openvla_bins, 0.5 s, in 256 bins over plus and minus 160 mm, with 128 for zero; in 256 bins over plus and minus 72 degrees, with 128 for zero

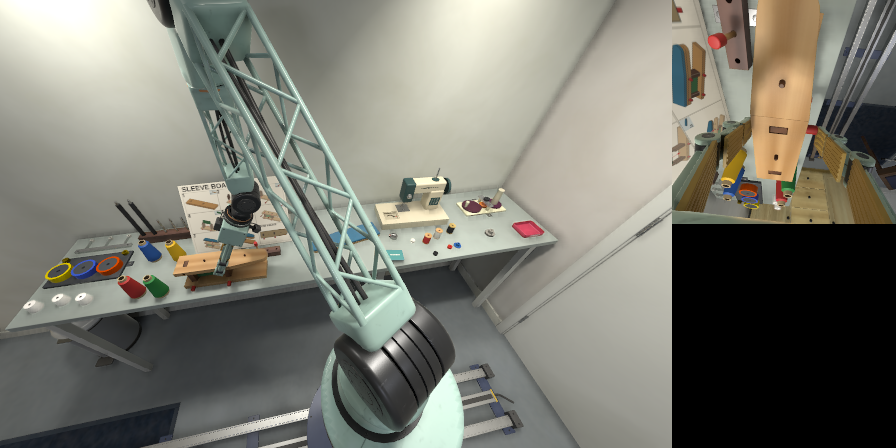R -445 137 900, -49 66 56, 14 70 -70, 104. Base. Camera 851, 0 -71 -70

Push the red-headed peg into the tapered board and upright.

128 126 125 128 128 128 134 128 128 128
